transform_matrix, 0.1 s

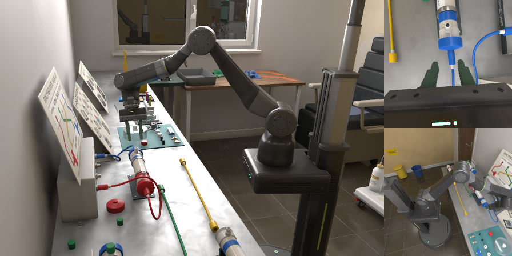R 641 -71 125, -13 43 -89, 98 20 -4, 37. Base. Camera 489 1223 663, -6 -93 -36, -100 5 3
matrix: -0.163 0.979 -0.126 0.641 0.880 0.202 0.430 -0.071 0.446 -0.040 -0.894 0.125; gripper: 0.037
base: 0.000 0.000 0.000

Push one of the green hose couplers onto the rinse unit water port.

matrix: -0.115 0.978 -0.174 0.627 0.937 0.165 0.308 -0.049 0.329 -0.127 -0.936 0.143
